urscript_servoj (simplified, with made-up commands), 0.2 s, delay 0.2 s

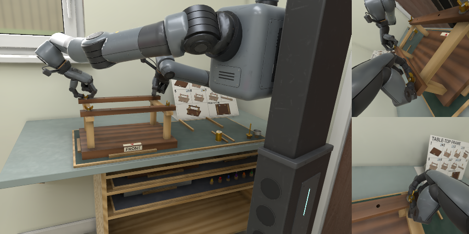R joints 48 11 -62 98 9 -111 128, 549 68 184, 23 25 -94, 62 -78 -5, 2, tips 10 33 106, 25 58 109, 6 45 63, -14 43 56. L joints 58 51 -35 46 109 -101 -116, 629 354 186, 19 -20 -96, 43 90 -10, 3, tips 19 -32 107, 25 -60 109, 6 -45 63, -14 -43 56. Torso joints 710. Base. Camera -419 670 432, 76 -58 -29, -60 -80 4
right: servoj([0.8374, 0.2004, -1.0739, 1.7071, 0.1630, -1.9302, 2.2286])
right: rq_move(249)
right: set_thumb([0.010, 0.033, 0.106])
right: set_index([0.025, 0.058, 0.109])
right: set_middle([0.006, 0.045, 0.063])
right: set_ring([-0.014, 0.043, 0.056])
left: servoj([1.0062, 0.8986, -0.6127, 0.7971, 1.9039, -1.7550, -2.0267])
left: rq_move(246)
left: set_thumb([0.019, -0.032, 0.107])
left: set_index([0.025, -0.060, 0.109])
left: set_middle([0.006, -0.045, 0.063])
left: set_ring([-0.014, -0.043, 0.056])
set_torso([0.710])
set_base([0.000, 0.000, 0.0000])

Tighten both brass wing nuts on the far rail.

right: servoj([0.8333, 0.2504, -1.0800, 1.7537, 0.1865, -1.8740, 2.1578])
right: rq_move(255)
right: set_thumb([0.016, 0.037, 0.105])
right: set_index([0.025, 0.053, 0.106])
right: set_ring([-0.013, 0.042, 0.056])
left: servoj([0.9953, 0.9048, -0.6057, 0.8144, 1.9117, -1.7448, -2.0162])
left: rq_move(255)
left: set_thumb([0.019, -0.039, 0.105])
left: set_index([0.025, -0.054, 0.106])
left: set_ring([-0.013, -0.043, 0.056])
set_base([0.000, 0.000, -0.0003])
